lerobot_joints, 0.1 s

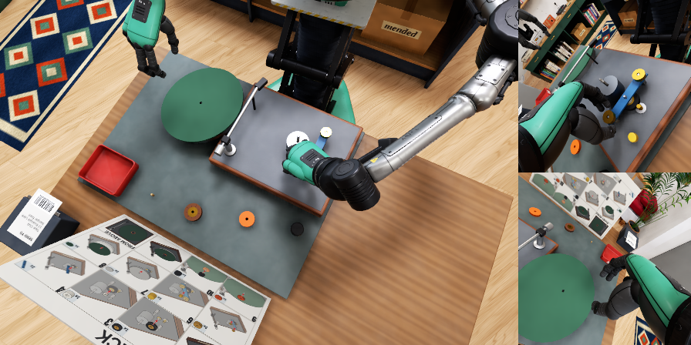R joints 103 75 -75 133 -108 86 -119, 442 -229 1050, -1 0 -100, 100 -8 -1, 48, tips 15 15 125, 24 79 126, 7 79 125, -10 40 66, -21 39 59. L joints 111 36 -114 71 -37 79 85, 526 141 944, 0 0 -100, 49 87 0, 33, tips 15 -23 125, 24 -71 126, 7 -71 125, -10 -41 66, -21 -39 60. Torso joints 232. Base. Camera 745 163 1588, -25 -18 -95, -40 92 -6
{"right_j1.pos": 102.8, "right_j2.pos": 74.9, "right_j3.pos": -75.5, "right_j4.pos": 132.9, "right_j5.pos": -108.4, "right_j6.pos": 86.0, "right_j7.pos": -118.6, "right_grip.pos": 50, "right_thumb_x.pos": 15.2, "right_thumb_y.pos": 15.4, "right_thumb_z.pos": 124.5, "right_index_x.pos": 23.6, "right_index_y.pos": 78.8, "right_index_z.pos": 125.8, "right_middle_x.pos": 6.5, "right_middle_y.pos": 78.8, "right_middle_z.pos": 125.3, "right_ring_x.pos": -9.8, "right_ring_y.pos": 40.1, "right_ring_z.pos": 66.2, "right_little_x.pos": -21.4, "right_little_y.pos": 38.7, "right_little_z.pos": 59.2, "left_j1.pos": 111.2, "left_j2.pos": 36.0, "left_j3.pos": -113.6, "left_j4.pos": 71.3, "left_j5.pos": -36.9, "left_j6.pos": 79.4, "left_j7.pos": 85.2, "left_grip.pos": 35, "left_thumb_x.pos": 14.8, "left_thumb_y.pos": -22.6, "left_thumb_z.pos": 124.5, "left_index_x.pos": 23.6, "left_index_y.pos": -70.8, "left_index_z.pos": 125.5, "left_middle_x.pos": 6.6, "left_middle_y.pos": -71.1, "left_middle_z.pos": 125.4, "left_ring_x.pos": -9.9, "left_ring_y.pos": -40.6, "left_ring_z.pos": 65.9, "left_little_x.pos": -21.0, "left_little_y.pos": -39.0, "left_little_z.pos": 59.8, "t1.pos": 231.6, "forward.pos": 0.0, "left.pos": 0.0, "turn_left.pos": 0.0}

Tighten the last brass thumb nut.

{"right_j1.pos": 102.8, "right_j2.pos": 75.0, "right_j3.pos": -75.5, "right_j4.pos": 132.9, "right_j5.pos": -108.4, "right_j6.pos": 86.0, "right_j7.pos": -118.6, "right_grip.pos": 51, "right_thumb_x.pos": 15.1, "right_thumb_y.pos": 15.5, "right_thumb_z.pos": 124.5, "right_index_x.pos": 23.6, "right_index_y.pos": 78.9, "right_index_z.pos": 125.8, "right_middle_x.pos": 6.5, "right_middle_y.pos": 79.5, "right_middle_z.pos": 125.2, "right_ring_x.pos": -9.9, "right_ring_y.pos": 40.1, "right_ring_z.pos": 65.6, "right_little_x.pos": -21.2, "right_little_y.pos": 38.6, "right_little_z.pos": 59.2, "left_j1.pos": 116.4, "left_j2.pos": 45.5, "left_j3.pos": -117.8, "left_j4.pos": 86.4, "left_j5.pos": -40.7, "left_j6.pos": 58.8, "left_j7.pos": 109.9, "left_grip.pos": 35, "left_thumb_x.pos": 14.9, "left_thumb_y.pos": -22.3, "left_thumb_z.pos": 124.5, "left_index_x.pos": 23.9, "left_index_y.pos": -71.1, "left_index_z.pos": 125.5, "left_middle_x.pos": 6.6, "left_middle_y.pos": -71.3, "left_middle_z.pos": 125.5, "left_ring_x.pos": -9.9, "left_ring_y.pos": -40.5, "left_ring_z.pos": 65.5, "left_little_x.pos": -20.7, "left_little_y.pos": -39.1, "left_little_z.pos": 60.0, "t1.pos": 231.6, "forward.pos": 0.0, "left.pos": -0.1, "turn_left.pos": 0.0}
